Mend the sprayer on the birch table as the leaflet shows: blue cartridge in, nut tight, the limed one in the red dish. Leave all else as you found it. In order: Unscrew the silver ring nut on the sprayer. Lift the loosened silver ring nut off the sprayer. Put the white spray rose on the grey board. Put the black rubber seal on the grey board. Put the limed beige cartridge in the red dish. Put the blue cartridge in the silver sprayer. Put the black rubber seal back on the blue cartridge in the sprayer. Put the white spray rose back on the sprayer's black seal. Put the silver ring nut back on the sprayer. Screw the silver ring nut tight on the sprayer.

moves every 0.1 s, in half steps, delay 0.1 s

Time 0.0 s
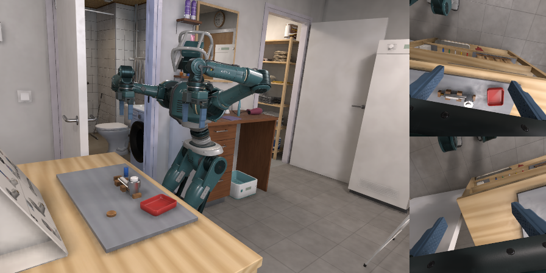C513 R407569591500600500557501418110e380533658 L494556514500600500558500418110e561511547

hold
B500501500
B501503501
B502506502
B503510502
B503514503
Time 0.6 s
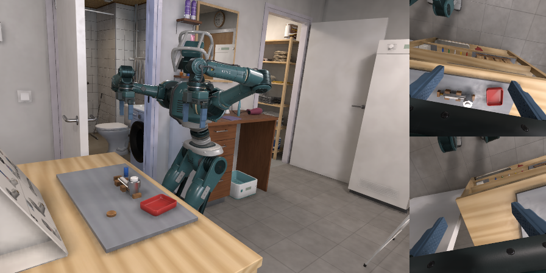C513 R408569590500600500557501418110e380533656 L494556513500600500558500418110e561511546

B504517504
B505519505
B506522505
B506525506
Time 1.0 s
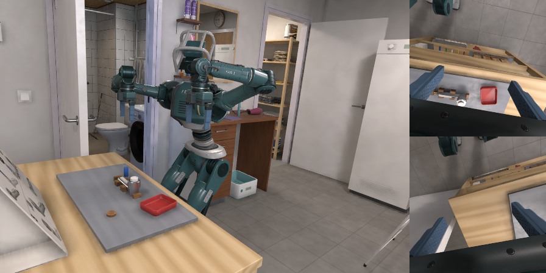C513 R411569582499600500558501419110e383533649 L498556506500600500559500419110e565511540

B507527506
B507530507
B508532507
B509534508
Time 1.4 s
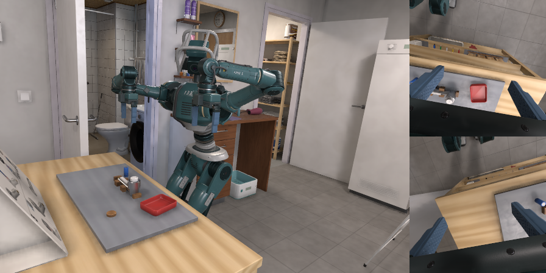C513 R416569570500600500560501420110e387533636 L505556496500600500560500420110e571511531

B509535509
B509537509
B509538509
B510540509
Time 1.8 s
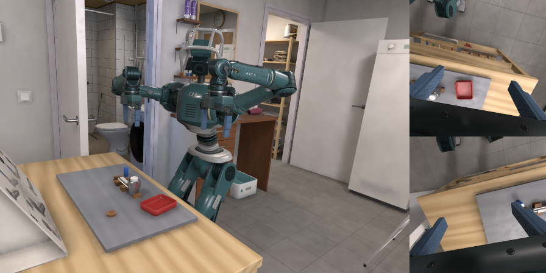C513 R424569554500600500562501421110e393533619 L515556482500600500562500422110e580511518

B510540510
B510541510
B510541510
B510540509
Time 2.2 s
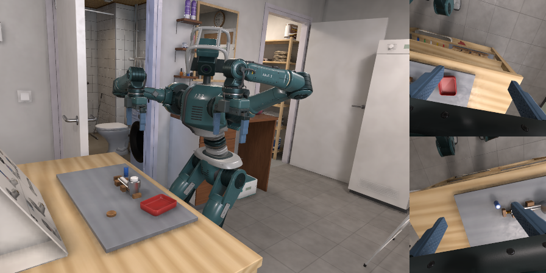C513 R433569536500600500564501423110e400533600 L526556466500600500564500423110e590511505

B511540509
B510540509
B510539509
B509538509
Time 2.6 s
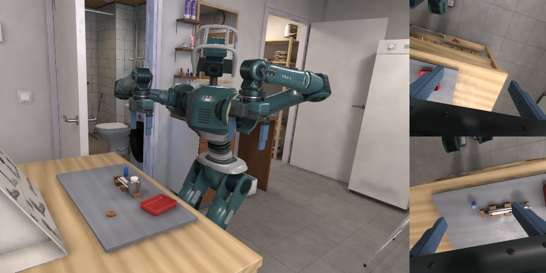C513 R443569518499600500566501425110e408533581 L537556451500600500566500425110e600511491

B509535509
B508534508
B508532507
B508530507
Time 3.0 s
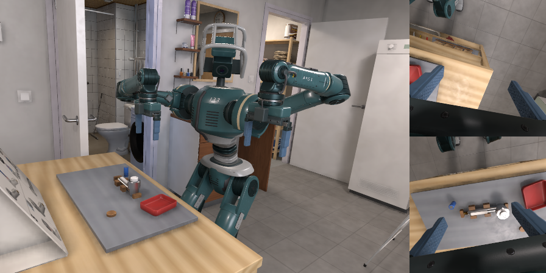C513 R452569502499600500568501427110e416533564 L548556437500600500568500427110e610511479

B507528507
B506525506
B506523505
B505520505
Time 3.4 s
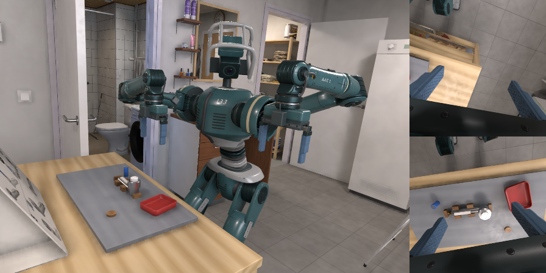C513 R460569490499600500569501428110e422533551 L557557427500600500570500428110e618511470

B505517504
B504513503
B503510502
B501507502
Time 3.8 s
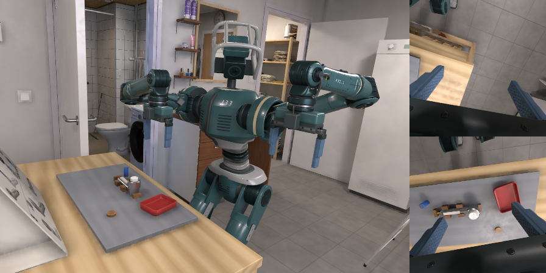C513 R464569482499600500570501429110e426533543 L562557421499600500570500429110e623511464

B501504501
hold
hold
hold
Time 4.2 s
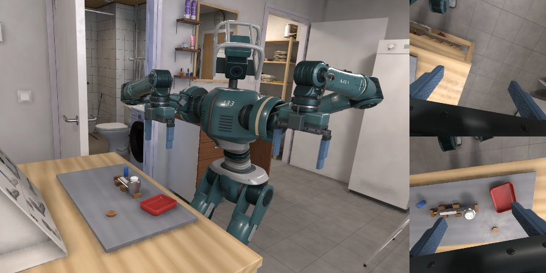C513 R466569480499600500570501429110e427533541 L564556419499600500571500429110e624511463

hold
hold
hold
E498500
E483500
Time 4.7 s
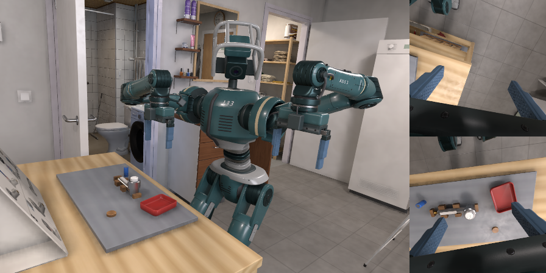C513 R465569480499600500570501429110e427533541 L564556419500600500571500429110e624511463

E454500
E419500
E388500
E369500
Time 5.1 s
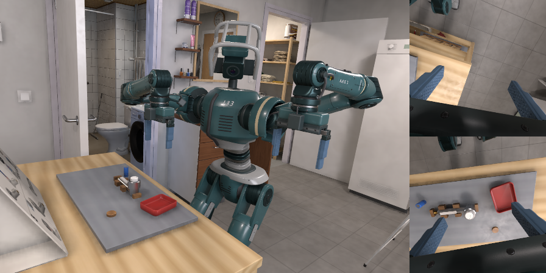C513 R465569480499600500570501429110e427533541 L564556419500600500571500429110e624511463

E366500
E379500
E408500
E444500
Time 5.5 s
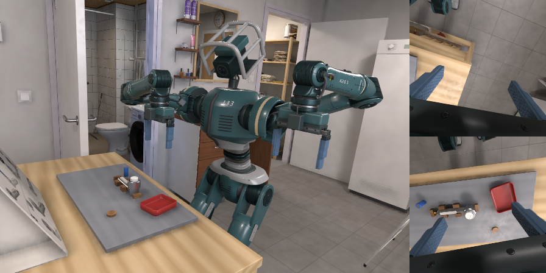C513 R465569480499600500570501429110e427533541 L564556419500600500571500429110e624511463

hold
hold
hold
hold
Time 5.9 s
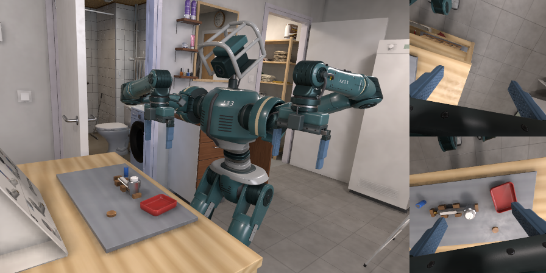C513 R465569480499600500570501429110e427533541 L564556419500600500571500429110e624511463

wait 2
R480502509e488494518
R455506521e476482540
R427510534e465472567
R407514543e459484580
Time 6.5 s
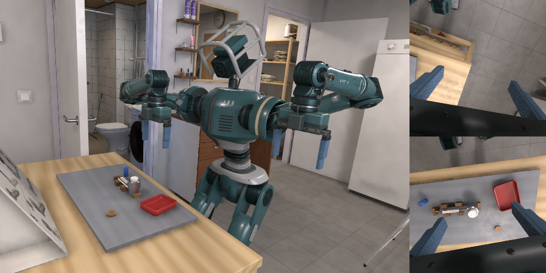C513 R461569482499600500570501429110e425531545 L564556419500600500571500429110e624511463

R397514549
R396514550
R395514549500500500500
R396514548
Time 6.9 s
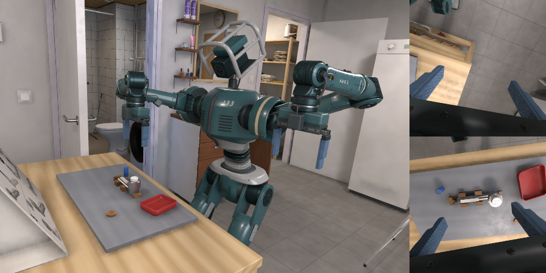C513 R440572492500600500570500429110e416531562 L564556419500600500571500429110e624511463

R395516549
R395516549
R397514549
R396514548
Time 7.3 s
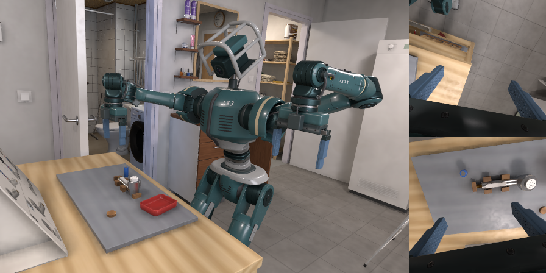C513 R418576502500600500571500429110e412535576 L564556419500600500571500429110e624511463

R396514548e496504543
R399514547499500502500
R419510538
R443508526
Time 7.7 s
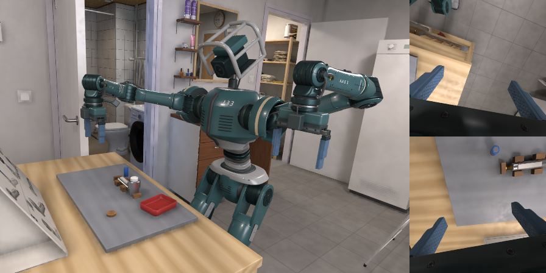C513 R396579513500600500571500429110e411537585 L564556419500600500571500429110e624511463

R469504514
R491502505500500500500
hold
hold
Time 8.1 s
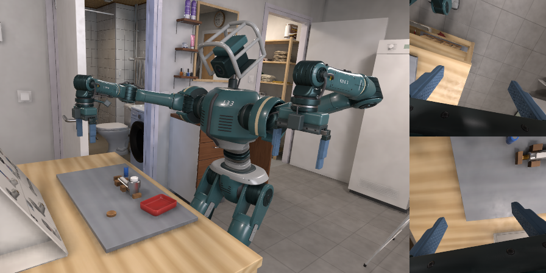C513 R389580517500600500571500429110e411538587 L564556419500600500571500429110e624511463

hold
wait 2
L498500499500502503500
L497502498502506504500
L497506498502508507500
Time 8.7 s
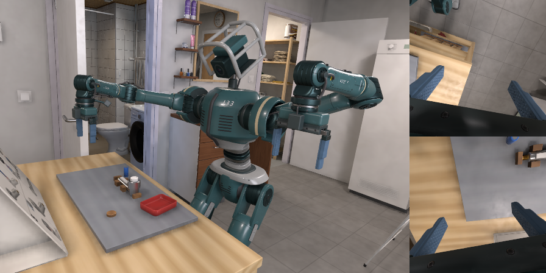C513 R389580517500600500571500429110e411538587 L563556419498600500570501429110e624511463

L492508497503512510500e509530489
L488508496502518514500e510542485
L484512495502522517500e509548482
L479512494503526518500e506552479
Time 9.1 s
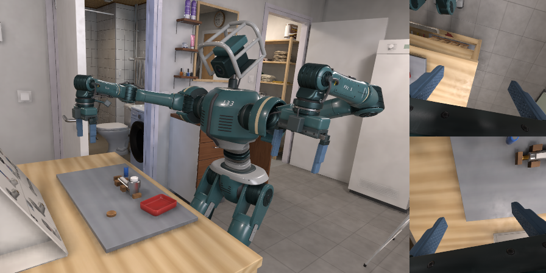C513 R389580517500600500571500429110e411538587 L561558418490600503561508422110e626517461

L474512494504530521500e501556476
L467514494501534524500e497566472
L457512494499540527500e491572467
L447510496498544529500e480574461
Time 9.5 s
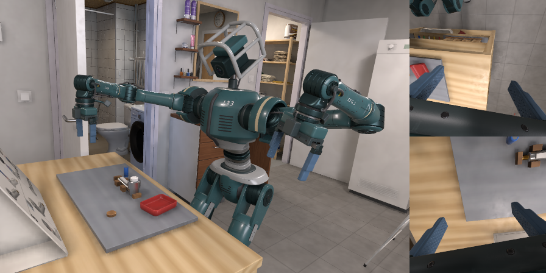C513 R389580517500600500571500429110e411538587 L555561417475597508540518410110e626529456

L437510499496550528500e470572458
L425512502494556531500e456570455
L415514504491560531500e446566452
L406510509488564531500e433560452
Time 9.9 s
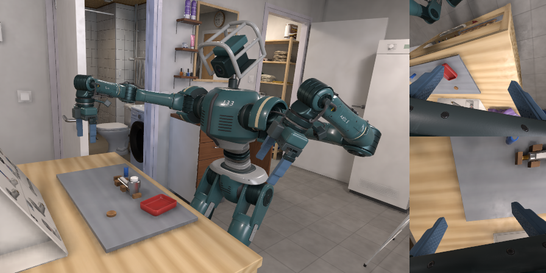C513 R389580517500600500571500429110e411538587 L541563417460590517499519402110e620544447

L395502516484570530500e419552451
L386506524482574529500e403544451
L381522531479578527500e400536459
L378536538477584525500e395528465
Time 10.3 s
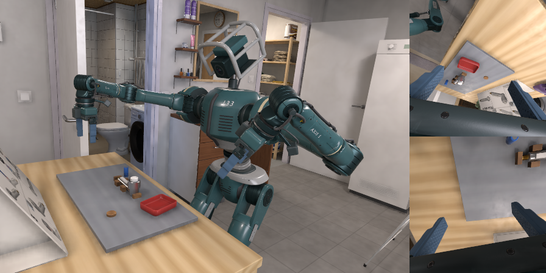C513 R389580517500600500571500429110e411538587 L518564421454583531447502415110e603556437

L379540547476584524500e394518472
L378538557474586523500e389510479
L382534565471586523500e389500486
L390530571470586522500e390494494
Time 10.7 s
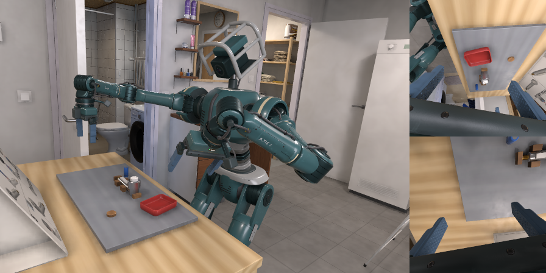C513 R389580517500600500571500429110e411538587 L492572432463583542409478465110e580560430

L396528576468586521500e392484501
L405526578468586518500e394476508
L413524577468584518500e396474515
L423522574469580516500e404472521
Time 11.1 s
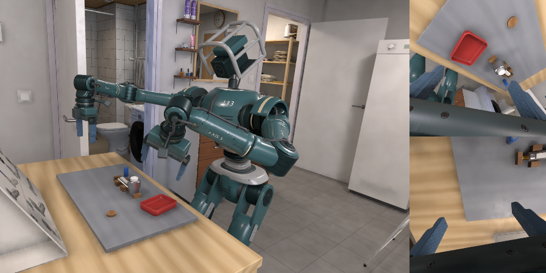C513 R389580517500600500571500429110e411538587 L471578448479589541412465531110e556557430

L432520569469576514500e413468526
L441518565468574511500e421462529
L450516560471570508500e425464533
L456514552472564506500e435466533
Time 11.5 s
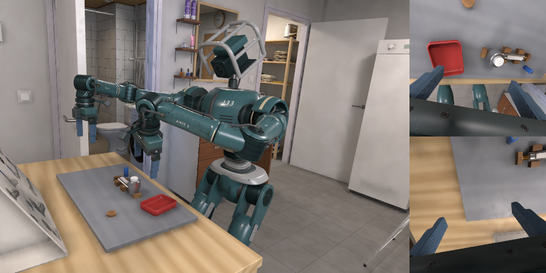C513 R389580517500600500571500429110e411538587 L457583463491595528447471580110e536550436

L462514544473560504500e441466535
L470512538478554503500e451468533
L474508533479548501500e457474532
L477508525482540501500e468478528
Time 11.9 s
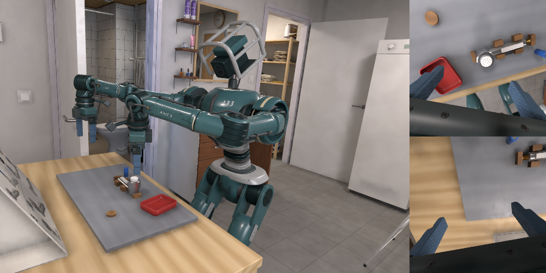C513 R389580517500600500571500429110e411538587 L450585472498599513487487598110e524543443

L483508522484532500500e473480524
L486504514487526500500
L491500511490518500500
L495502506494512501500
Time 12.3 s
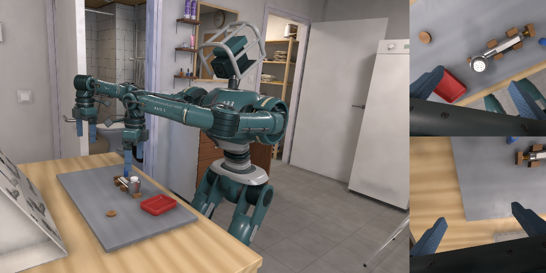C513 R389580517500600500571500429110e411538587 L446586476500600502509498600110e517539449

L498502503497506500500
hold
hold
L500516500500500500460
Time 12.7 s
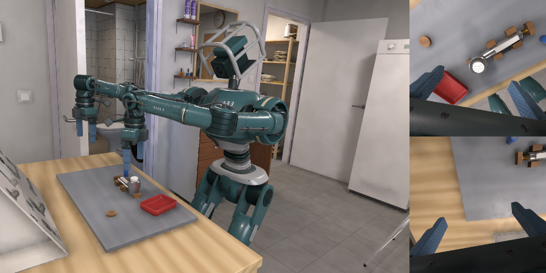C513 R389580517500600500571500429110e411538587 L446587477500600500513500599110e516539450

L500534500500500500460
L500546500500502500460
L502550501
L502552501500502500500e502522497
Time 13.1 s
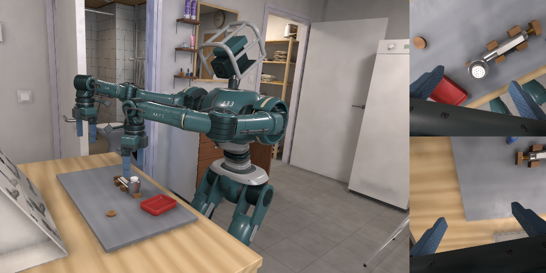C513 R389580517500600500571500429110e411538587 L446594477500600500514500599110e516542449

L502552501500502500460e501520498
L500548500500504500462e500518500
L500542500
L500524500
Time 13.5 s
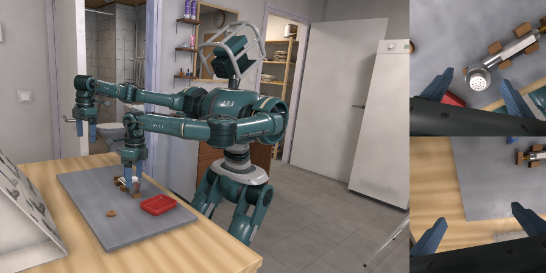C513 R389580517500600500571500429110e411538587 L446605477500600500516500599075e516546449

hold
hold
L500498500500500500460
L500498500500500500460
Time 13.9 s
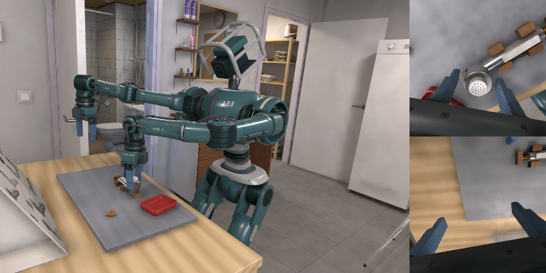C513 R389580517500600500571500429110e411538587 L446607477500600500516500599056e516548449

L500500500500500500460
L500500500500500500460
L500500500500500500490
L500500500500500500490
L500500500500500500490
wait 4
L500500500500484500500
